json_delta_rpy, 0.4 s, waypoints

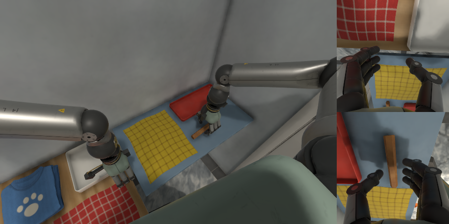R 434 -364 55, 3 1 -100, -97 -26 -3, 41, tips 0 -30 145, 23 29 147, 0 29 147, -23 29 147. L 363 63 90, 0 0 -100, 99 16 0, 56, tips 0 38 145, 23 -36 147, 0 -36 147, -23 -36 147. Base. Head -23 52. Camera 124 -31 705, 56 -24 -79, -39 -92 0

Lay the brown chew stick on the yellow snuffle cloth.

{"right": {"position": {"x": 0.4, "y": -0.2, "z": -38.1}, "rotation": {"roll": -0.4, "pitch": 0.3, "yaw": 0.5}, "thumb": {"thumb_x": 0.0, "thumb_y": 0.1, "thumb_z": 0.1}, "index": {"index_x": 0.0, "index_y": 0.4, "index_z": 0.1}, "middle": {"middle_x": 0.0, "middle_y": 0.4, "middle_z": 0.1}, "ring": {"ring_x": 0.0, "ring_y": 0.4, "ring_z": 0.1}}, "left": {"position": {"x": 0.1, "y": 0.0, "z": -0.1}, "thumb": {"thumb_x": 0.0, "thumb_y": 0.4, "thumb_z": 0.1}, "index": {"index_x": 0.0, "index_y": -0.2, "index_z": 0.0}, "middle": {"middle_x": 0.0, "middle_y": -0.2, "middle_z": 0.1}, "ring": {"ring_x": 0.0, "ring_y": -0.2, "ring_z": 0.1}}, "base": {"forward": -0.2, "left": -0.2, "turn_left": 0.0}}
